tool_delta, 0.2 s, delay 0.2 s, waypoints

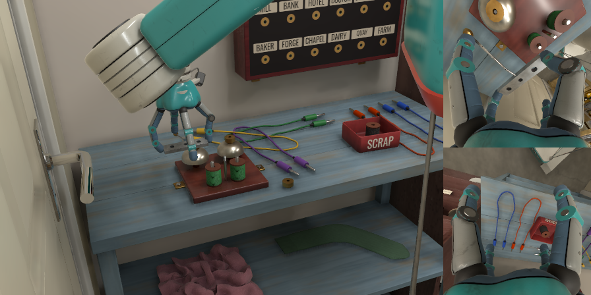R 510 343 961, 0 100 0, -98 0 22, 126, tips 0 -73 123, 72 0 123, 0 72 123, -72 0 123. L -98 405 824, 3 100 -8, 95 0 31, 83, tips 0 51 123, 78 0 120, 0 -45 123, -79 0 120. Base. Camera 1324, -2 45 89, 100 5 0

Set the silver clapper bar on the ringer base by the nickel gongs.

R500500500 L498550500500498500485t500481498i497500501m500527494r502500501 B499500500
